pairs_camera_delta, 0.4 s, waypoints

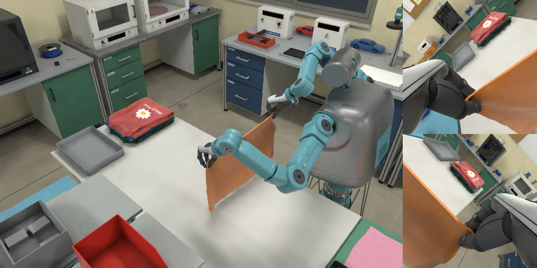R 339 -89 1600, -4 76 64, -83 -38 40, 0, tips 14 38 125, 22 50 125, 4 49 126. L 24 120 1345, -4 76 65, 77 44 -47, 0, tips 14 -37 125, 22 -48 125, 4 -47 125. Base. Camera 1204, -4 -80 -60

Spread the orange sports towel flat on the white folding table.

R: position x=-20 y=-3 z=+23 rotation rx=-0.1 ry=+0.0 rz=+0.0 grip=+1 thumb thumb_x=+5 thumb_y=+35 thumb_z=-17 index index_x=-3 index_y=-22 index_z=-12 middle middle_x=+2 middle_y=-11 middle_z=-6 | L: position x=-20 y=-3 z=+23 rotation rx=+1.8 ry=-1.0 rz=+1.3 thumb thumb_x=+4 thumb_y=-33 thumb_z=-16 index index_x=-4 index_y=+20 index_z=-10 middle middle_x=+1 middle_y=+9 middle_z=-5 | base forward=+0 left=+0 turn_left=+0.0
